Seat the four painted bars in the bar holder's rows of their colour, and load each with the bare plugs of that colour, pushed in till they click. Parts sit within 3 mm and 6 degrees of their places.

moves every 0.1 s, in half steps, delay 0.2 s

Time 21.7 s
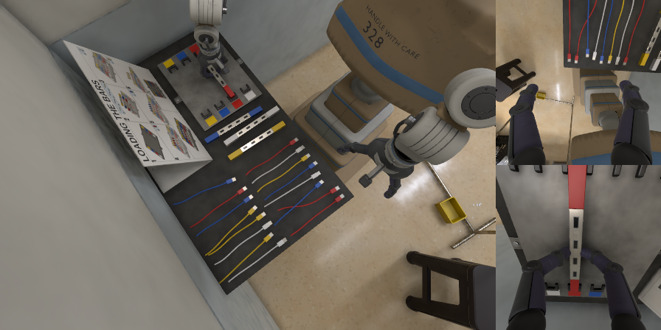C576 R464705389495600508419500442011t500481646i500509646e481610430 L563650288500600500434500575126t500575646i500426647e618570279

Rt500497500i500504500
R504498501i500503500
Rt500500499i500507500
Rt500503500
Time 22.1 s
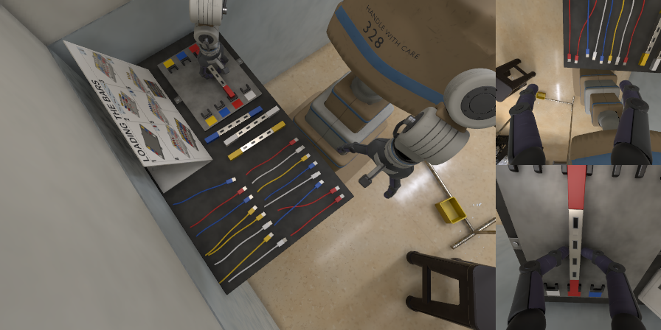C576 R464705389495600508419501442019t500477646i500512647e481611430 L563650288500600500434500575126t500575646i500426647e617570279

R503496502t500504500
R506494502i500503500
R508476503
R509446501500498500500
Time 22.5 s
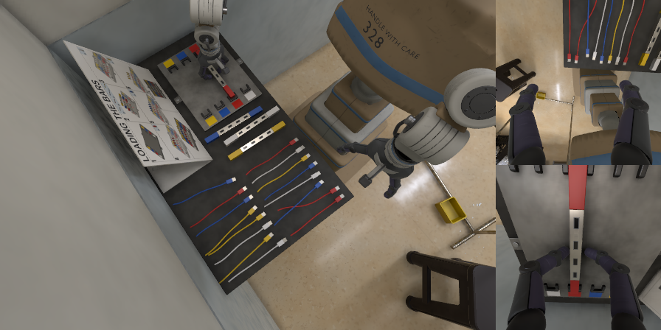C576 R464705390495600508419501442023t500478646i500518647e481611430 L563650288500600500434500575126t500575646i500426647e617570279

R519436484500486500500e507460490
R535448452500466500500
R546470430500450500500
R551484421500444500500
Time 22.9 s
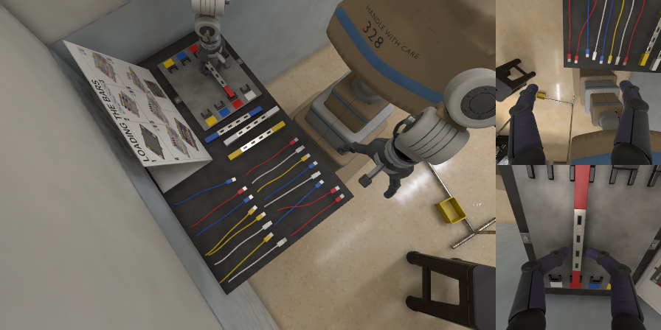C576 R467696388494600507423500436023t500480646i500520647e482604429 L563650288500600500434500575126t500575646i500426647e618570279

R552494422500442500500
R552496422500442500500
R553496420500442500500
R551496421500444500500e521494427
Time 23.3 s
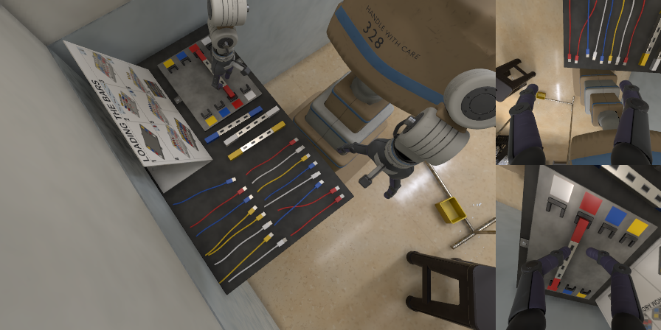C576 R475693373492600504450500413023t500480646i500520647e483602419 L563650288500600500434500575126t500575646i500426647e617570279

R551498421500444500500e527492426
R549500422498444499500e530496428
R550500425498444499500e531500434
R550502425498444499500e536502434
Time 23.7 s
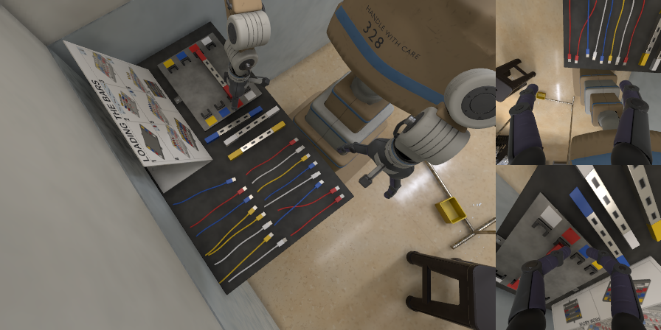C576 R486693356491600502490501401023t500480646i500520647e488601403 L563650288500600500434500575126t500575646i500426647e617570279

R552504422497442500500
R549504422497444500500
R544512433500452500500
R530526455500466500500
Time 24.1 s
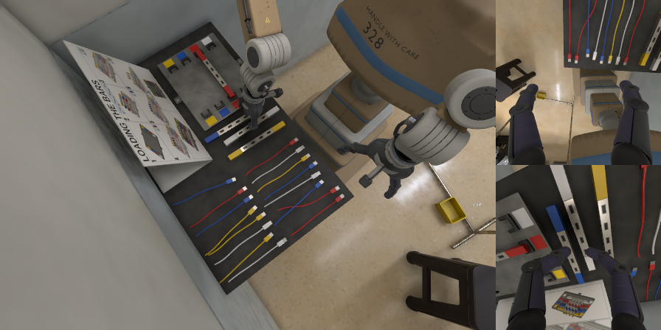C576 R496694339492600498531500405023t500480646i500520647e495601389 L563650288500600500434500575126t500575646i500426647e618570279

R517530477497480500500
R505524494
R503514500
hold
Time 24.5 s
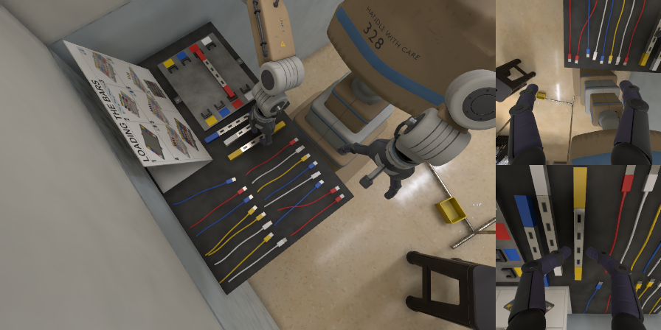C576 R503699328493600496555500416023t500480646i500520647e501604380 L563650287500600500434500575126t500575646i500426647e618570279

hold
R500498503
hold
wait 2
R501498506
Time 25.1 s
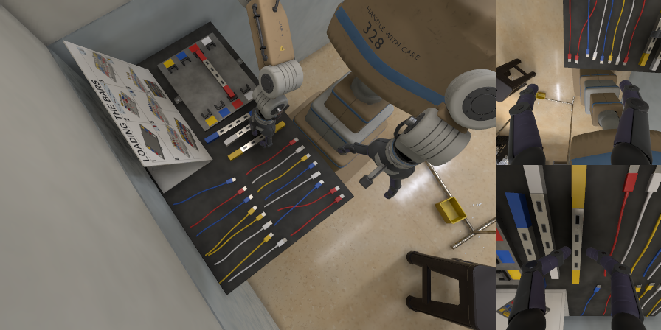C576 R503701328493600495556500417023t500480646i500520647e501606380 L563650288500600500434500575126t500575646i500426647e618570279

hold
R499498504
hold
hold
R500504503
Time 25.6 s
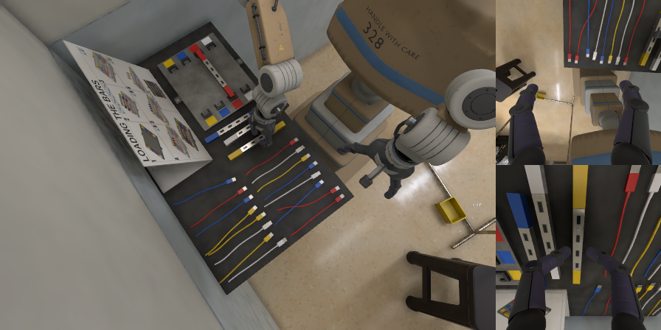C576 R503701329493600495556500417023t500480646i500520647e501606380 L563650288500600500434500575126t500575646i500426647e618570279

R499514502
R497522500
R497524500500500500500
R499520502
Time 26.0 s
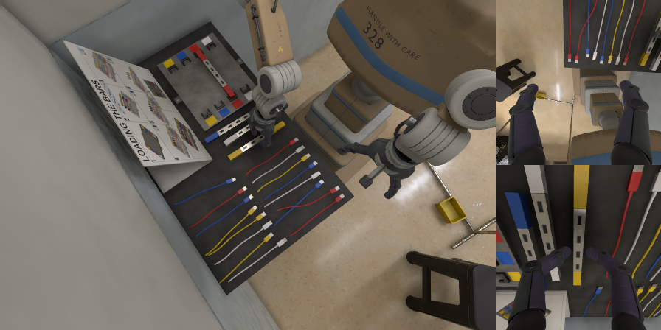C576 R502703329493600495556500417023t500480646i500520647e501607380 L563650288500600500434500575126t500575646i500426647e618570279

R500514503
R502506501500500500500
hold
hold
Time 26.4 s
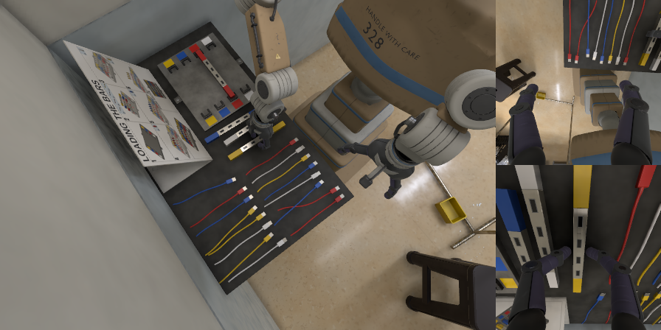C576 R502708328493600495556500417023t500480646i500520647e501611379 L563650288500600500434500575126t500575646i500426647e618570279

hold
Rt500504500i500495500
R500496503
Rt500504500i500495500
Rt500504500i500494500
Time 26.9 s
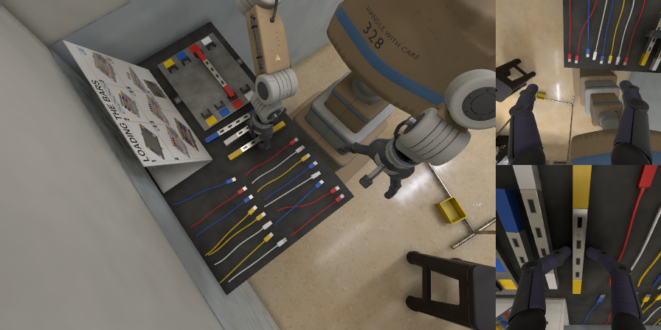C576 R502708328493600495556500417022t500481646i500519647e501611379 L563650288500600500434500575126t500575646i500426647e618570279

Rt500499500i500498499
Rt500509496i500485493
Rt500519491i500471485
Rt500526486i500463477
R502490504t500524487i500464478
R502478504t500524487i500464478
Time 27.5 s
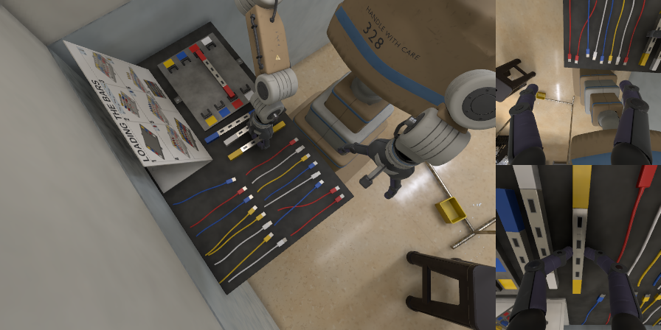C576 R502708328493600495556500417012t500485645i500514646e501611379 L563650288500600500434500575126t500575646i500426647e618570279

R500456503500502500500
R495432506500504500500e503452510
R483428520500516500500e493450522
R465448541500532500500
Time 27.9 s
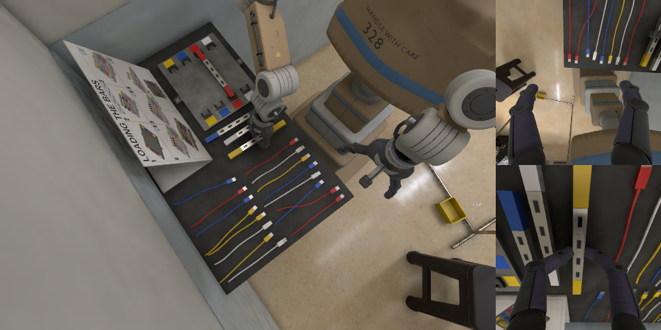C576 R502705329493600495555500417011t500486645i500514646e501608379 L563650288500600500434500575126t500575646i500426647e618570279

R452472556500544500500
R445484561500550500500
R445490559500550500500
R446492557502548501500
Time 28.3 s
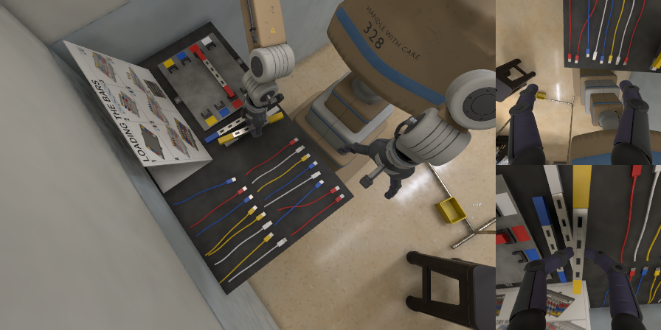C576 R495694336492600496537500407011t500486645i500514646e496601387 L563650288500600500434500575126t500575646i500426647e618570279

R442492559502550501500
R439492557500550500500
R437494553500550500500e484506533
R436494550500548500500e488504526
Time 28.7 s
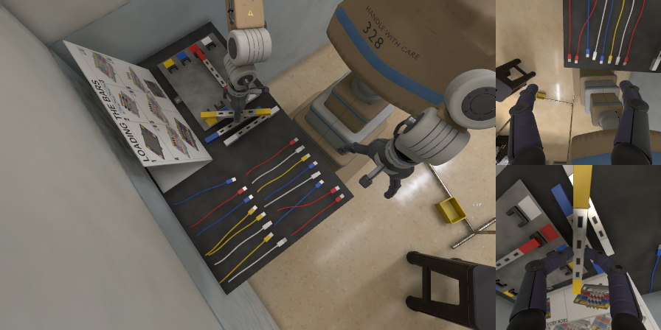C576 R481693349491600500497500400011t500486645i500514646e488602400 L563650288500600500434500575126t500575646i500426647e618570279

R433494550502550501500e489510522
R432496549502550501500e491512516
R431498546502548501500e494512508
R431496544499548502500e496514502
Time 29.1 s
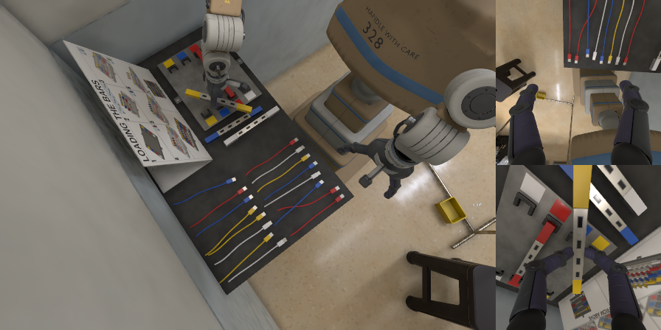C576 R467694360493600504461500408011t500486645i500514646e486604406 L563650288500600500434500575126t500575646i500426647e618570279

R430498545499548502500e497520498
R429500547500548503500e502522484
R442510539502542501500
R458528527500530503500
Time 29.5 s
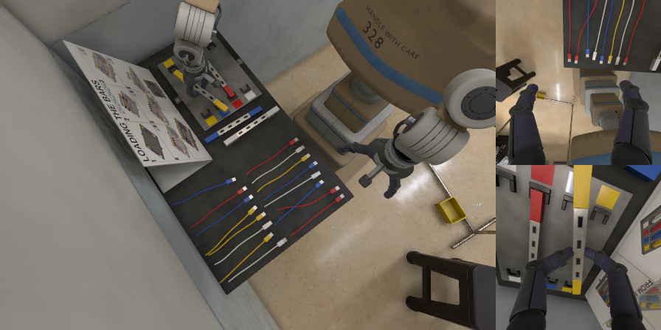C576 R453694368494600506435500424011t500486645i500514646e485606408 L563650288500600500434500575126t500575646i500426647e618570279

R479534515500516503500
R494528508
R502512501499502502500
R504502501
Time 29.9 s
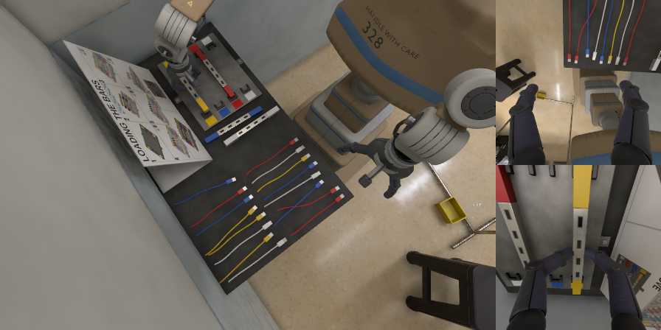C576 R443700375496600508419501441011t500486645i500514646e485613404 L563650288500600500434500575126t500575646i500426647e618570279

hold
hold
hold
hold
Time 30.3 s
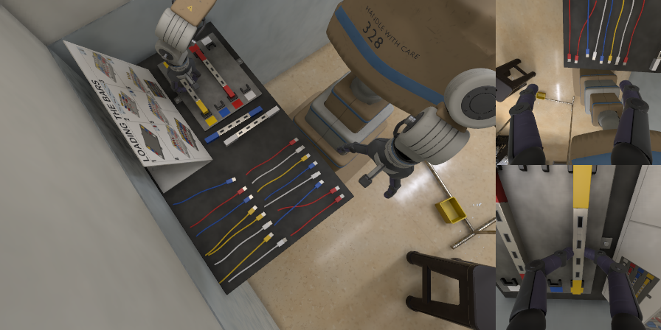C576 R442703375495600507418500442011t500486645i500514646e485615404 L563650288500600500434500575126t500575646i500426647e618570279

R507492500
R508492499
hold
R507492500
hold
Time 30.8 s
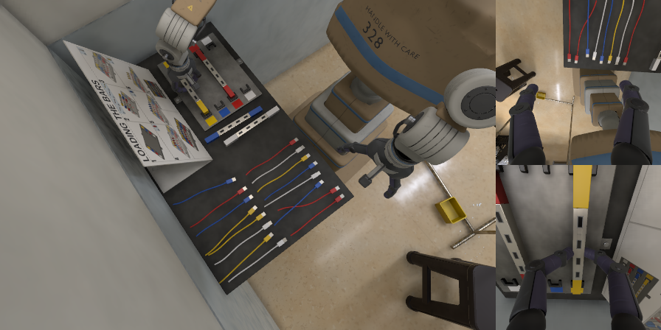C576 R443703374495600507419500442011t500486645i500514646e485614404 L563650288500600500434500575126t500575646i500426647e618570279

hold
R503496502
R503500502
R504504501
R504506501
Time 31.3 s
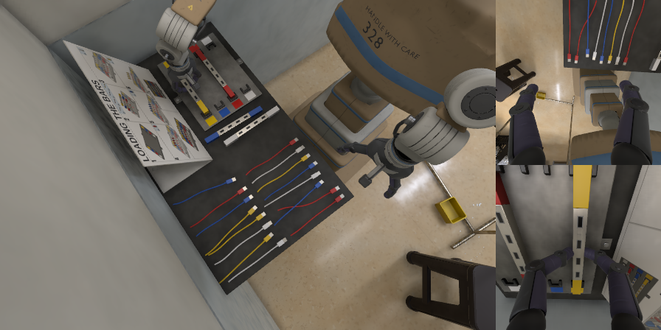C576 R443703374495600507418500442011t500486645i500514646e485614404 L563650288500600500434500575126t500575646i500426647e618570279

R504504501
R506502502
R506498502
hold
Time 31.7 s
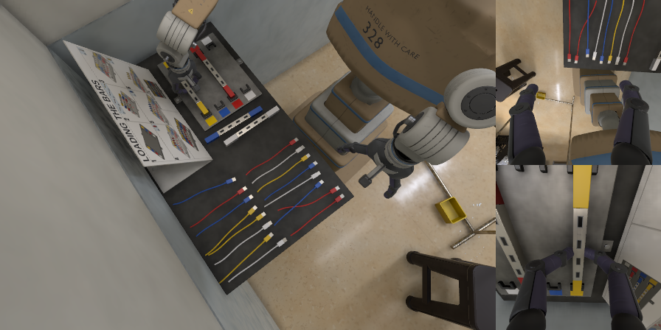C576 R443705374495600507418500442011t500486645i500514646e485616404 L563650288500600500434500575126t500575646i500426647e618570279

hold
R506498502t500512495i500480491
Rt500501500i500499500
Rt500498500i500502500
Rt500496500i500503500
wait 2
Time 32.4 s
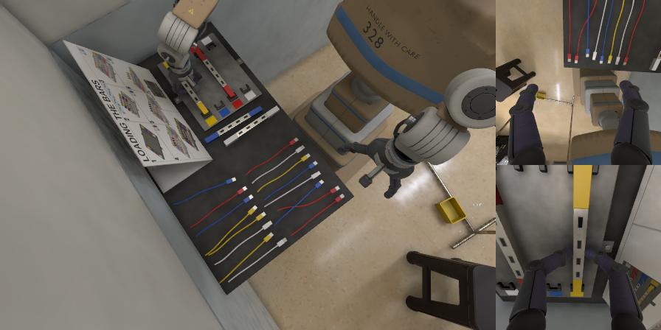C576 R443705374495600507418500442015t500485645i500516647e485616404 L563650288500600500434500575126t500575646i500426647e618570279

Rt500501500
Rt500501500
R503490502
R503480502
R507462500500496500500i500501500
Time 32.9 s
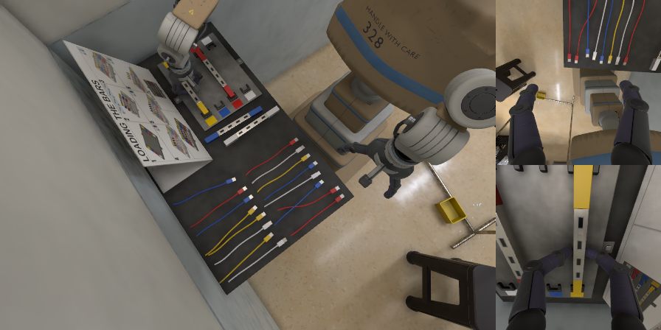C576 R443705374495600507419500442018t500483645i500518646e485616404 L563650288500600500434500575126t500575646i500426647e618570279

R515442496500492500500t500498500
R532442486500480500500t500498501i500502500
R555460476500462500500t500497501
R570480469501450498500e503470510
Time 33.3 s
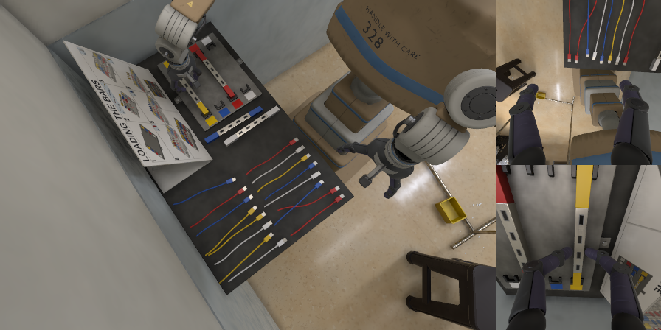C576 R444699374495600507420500440019t500483645i500518646e484612406 L563650288500600500434500575126t500575646i500426647e618570279

R576488464501446498500
R580492462501444498500
R578494461500442500500
R574496463500442500500
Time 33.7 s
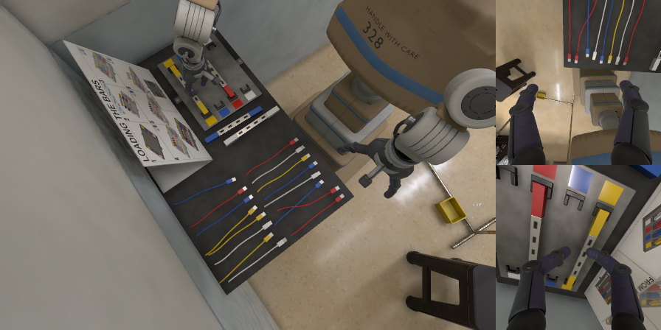C576 R456693368493600505444500417023t500480646i500520646e485605409 L563650288500600500434500575126t500575646i500426647e618570279

R576496461500442497500
R574496460500444497500
R571498458500444500500e516488465
R569500456500444500500
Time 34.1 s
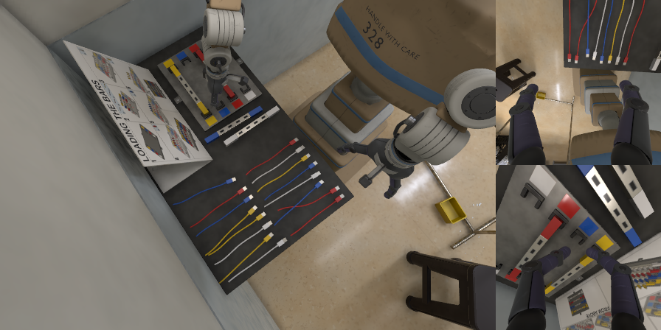C576 R474693358491600501488500401023t500480646i500520646e486602406 L563650288500600500434500575126t500575646i500426647e618570279

R566502457501444498500
R567504455500444497500
R566504457498444499500
R556512464498452499500
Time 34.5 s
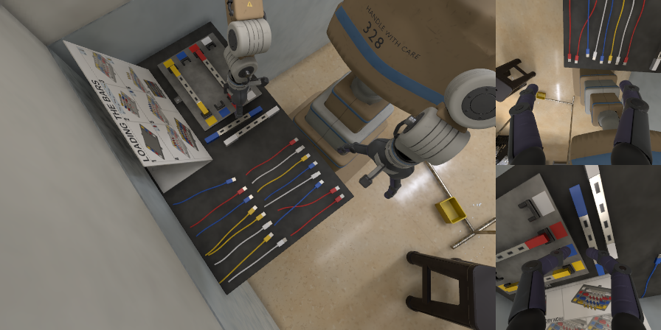C576 R488694348491600498529501404023t500480646i500520646e490600397 L563650288500600500434500575126t500575646i500426647e618570279

R539524474500466500500
R521530485500482500500
R508524496
R503512502498498499500
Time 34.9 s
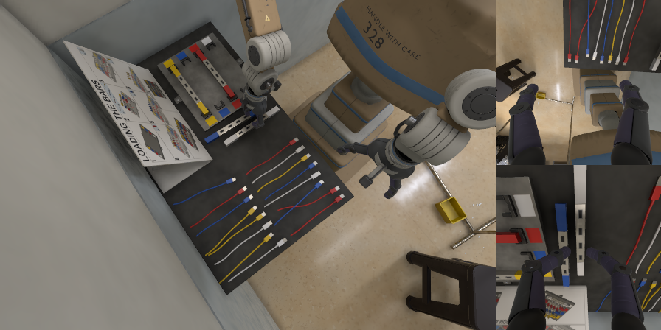C576 R498698341493600496557501418023t500480646i500520646e493603391 L563650288500600500434500575126t500575646i500426647e618570279

hold
hold
hold
hold
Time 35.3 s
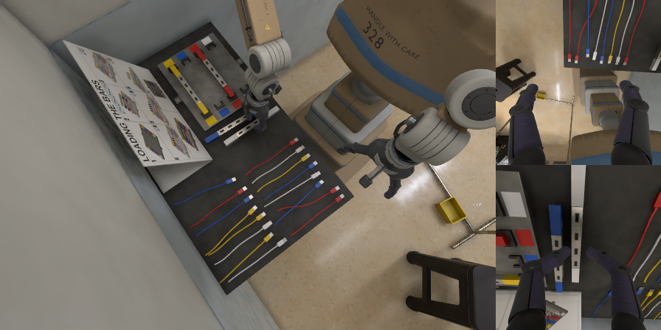C576 R498701341493600495558500419023t500480646i500520646e493604391 L563650288500600500434500575126t500575646i500426647e618570279

R500498500
R497498500
hold
R500498503
hold
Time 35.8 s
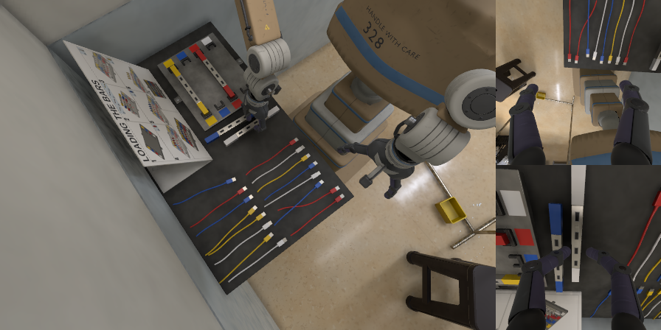C576 R498701341493600495558500419023t500480646i500520646e493604391 L563650288500600500434500575126t500575646i500426647e618570279

hold
R500502503
R502510504
R502518504
R503524502500500503500e501514491
R503524502e504514488
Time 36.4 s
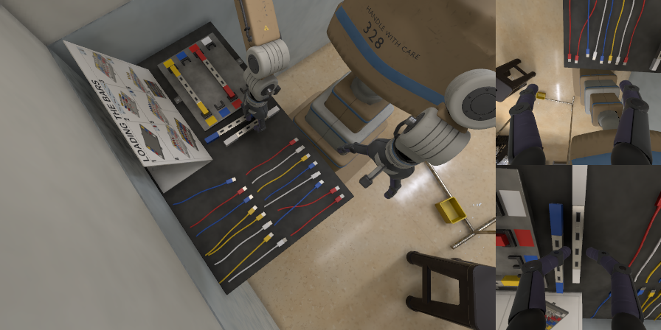C576 R498702341493600495558500419023t500480646i500520646e493605391 L563650288500600500434500575126t500575646i500426647e618570279

R503518502e504510491
R503510502
R503504502
hold
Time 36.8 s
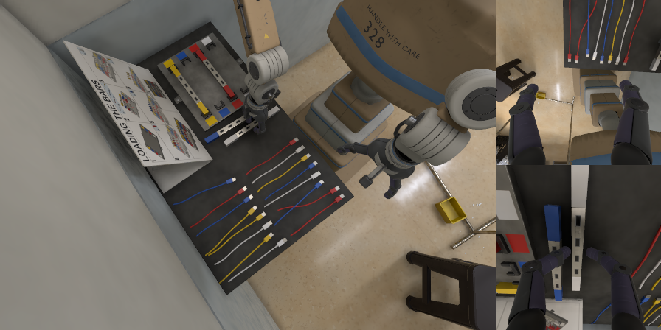C576 R498708341492600495558501419023t500480646i500520646e493608389 L563650288500600500434500575126t500575646i500426647e618570279

hold
hold
Rt500505500i500495500
hold
Rt500505500
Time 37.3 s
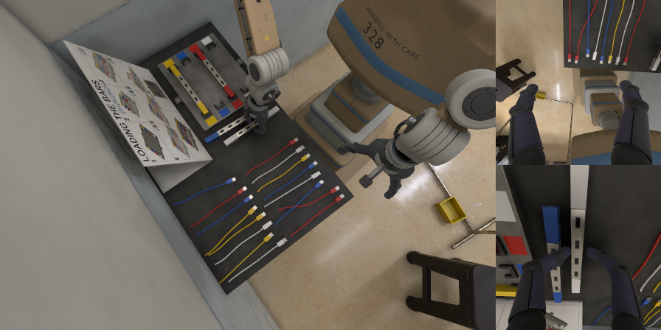C576 R498708341492600495558501419023t500480646i500520646e493608389 L563650288500600500434500575126t500575646i500426647e618570279

Rt500499500i500495500
Ri500495500
Ri500495500
Rt500512496i500488495
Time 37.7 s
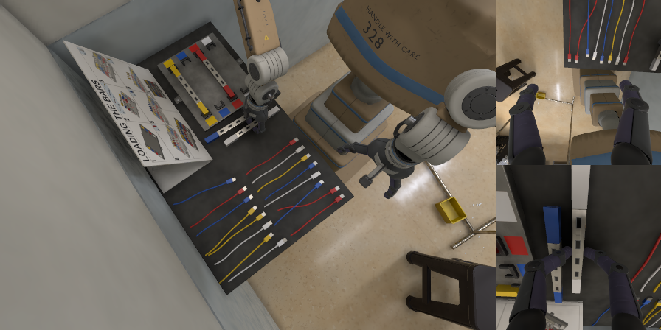C576 R498708342492600495558501419016t500482647i500515647e493608389 L563650288500600500434500575126t500575646i500426647e618570279

Rt500523490i500475486
Rt500530485i500466478
Rt500528486i500466478
R502490501i500465478
R502478501
